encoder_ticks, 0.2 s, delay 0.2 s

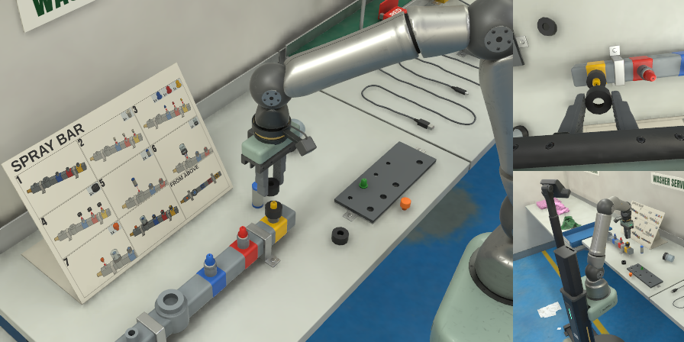R joints 1 18 25 100 -8 64 -140, 495 162 156, 0 0 -100, 23 97 0, 34. Torso joints 461. Base. Camera 47 1017 1047, 36 -65 -67, -87 -49 0
2061,2253,2338,3183,1952,2780,456,34,461,0,0,2048

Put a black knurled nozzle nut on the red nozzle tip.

2041,2311,2424,3106,1899,2818,168,26,461,0,0,2048
